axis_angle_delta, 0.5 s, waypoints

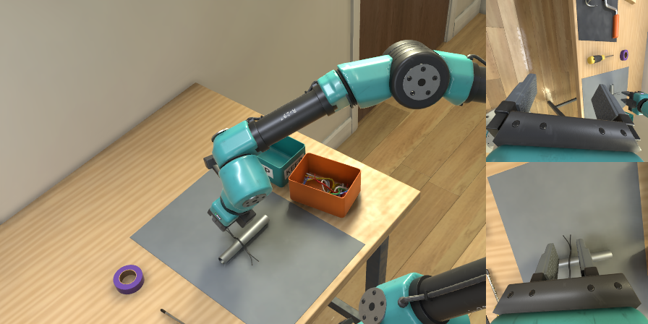R 823 16 872, 38 -26 -89, -56 -83 1, 33. L 546 383 967, 65 8 -76, 60 -67 44, 94. Camera 502 836 1879, 22 -68 -70, -97 -20 -11

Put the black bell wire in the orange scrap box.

right position: 0.2 0.2 -5.5; rotation: 0.57 0.82 -0.01 14.8; gripper: 2.6
left position: 0.0 0.0 0.0
